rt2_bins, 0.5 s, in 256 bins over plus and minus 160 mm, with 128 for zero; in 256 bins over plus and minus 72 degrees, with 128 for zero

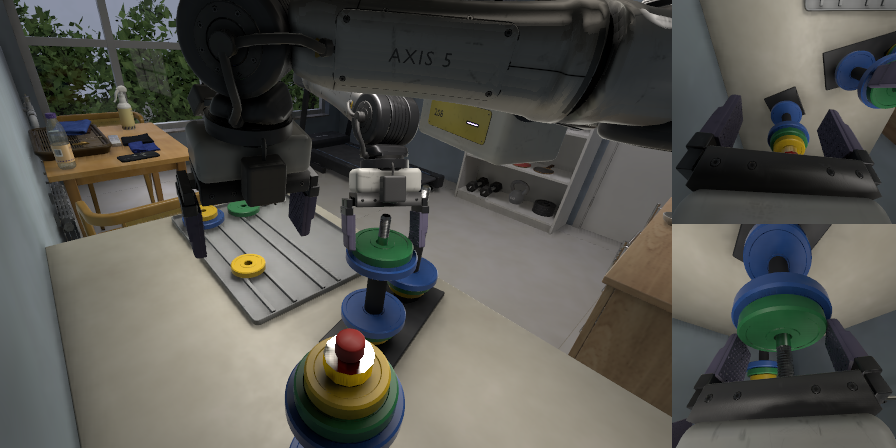R 407 280 220, 7 37 -93, -98 19 0, 94. L 606 349 308, 3 -17 -99, -99 -14 0, 94. Base. Camera 639 658 479, -33 -81 -48, -94 35 6

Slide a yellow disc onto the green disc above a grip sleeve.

0 128 128 134 128 128 128 0 128 128 128 128 128 128 0 128 128 128
